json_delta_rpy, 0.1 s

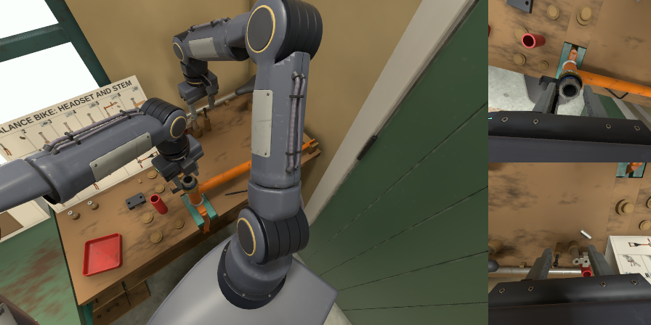R 474 -418 963, 2 -1 -100, 20 98 0, 58. L 332 -207 962, 0 0 -100, -11 -99 0, 45. Base. Camera 17 -58 1513, 34 -43 -84, -78 -62 0

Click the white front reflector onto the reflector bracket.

{"right": {"position": {"x": 4.5, "y": 6.2, "z": -8.3}, "rotation": {"roll": -0.7, "pitch": -2.8, "yaw": -6.7}, "grip": 0.50}, "left": {"position": {"x": -3.7, "y": 16.2, "z": 8.1}, "rotation": {"roll": 0.0, "pitch": 0.0, "yaw": 5.5}}}
